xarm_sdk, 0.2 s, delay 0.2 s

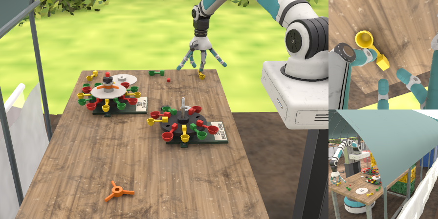R 319 -637 44, 0 0 -100, 16 -99 0, 44, tips 0 -30 147, 108 -35 133, 18 24 147, -18 24 147, -111 -36 131. Base. Camera 491 1125 722, 0 -89 -46, -100 1 -1
arm.set_servo_cartesian([318.8, -636.7, 43.9, -179.8, 0.0, 9.3])
arm.set_gripper_position(234)
arm.move_thumb(0.0, -29.5, 146.6)
arm.move_index(108.4, -34.8, 133.3)
arm.move_middle(17.8, 24.1, 146.7)
arm.move_ring(-17.7, 24.1, 146.8)
arm.move_little(-111.2, -36.2, 130.7)
base.move(0.0, 0.0, 0.0)

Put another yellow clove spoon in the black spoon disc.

arm.set_servo_cartesian([318.2, -637.1, 33.3, -179.7, 0.1, 8.8])
arm.set_gripper_position(136)
arm.move_thumb(0.0, -19.3, 146.6)
arm.move_index(112.2, -35.9, 129.6)
arm.move_middle(11.3, 15.5, 146.7)
arm.move_ring(-11.1, 15.3, 146.8)
arm.move_little(-113.4, -36.8, 128.5)
